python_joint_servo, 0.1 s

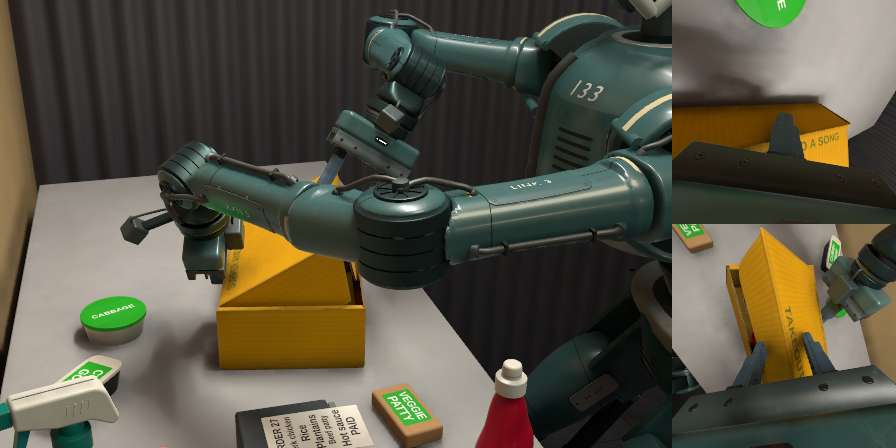R joints 93 30 -85 127 -116 80 2, 411 -5 159, 49 30 -82, 85 5 53, 50. L joints 86 20 -90 64 111 -67 -139, 570 15 72, -2 -50 -86, 4 -86 50, 0. Torso joints 273. Base. Camera 399 991 577, 1 -91 -40, -100 -1 0
right.servo_j([1.624, 0.521, -1.478, 2.217, -2.025, 1.397, 0.031])
right.gripper.move(0.050)
left.servo_j([1.502, 0.347, -1.578, 1.123, 1.942, -1.178, -2.426])
left.gripper.move(0.000)
torso.move(0.273)
base.move(0.000, 0.000, 0.000)

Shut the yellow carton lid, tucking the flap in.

right.servo_j([1.571, 0.521, -1.527, 2.235, -2.118, 1.378, 0.060])
left.servo_j([1.502, 0.346, -1.577, 1.120, 1.944, -1.181, -2.428])
